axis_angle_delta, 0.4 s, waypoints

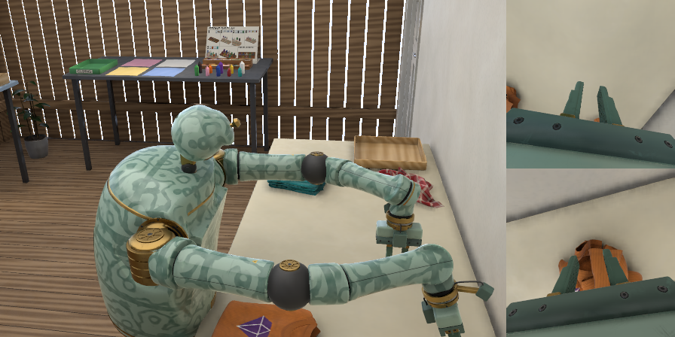R 748 -217 121, 35 0 -94, 0 -100 0, 40. L 640 67 115, 0 -10 -100, 100 1 0, 24. Base. Camera 500 -1158 919, -17 90 -40, 98 18 -3

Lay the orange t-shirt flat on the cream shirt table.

right position: -0.3 2.7 -0.7; rotation: 0.00 -0.20 -0.98 12.3
left position: 0.0 0.0 -0.1
base: 0.0 0.0 0.0
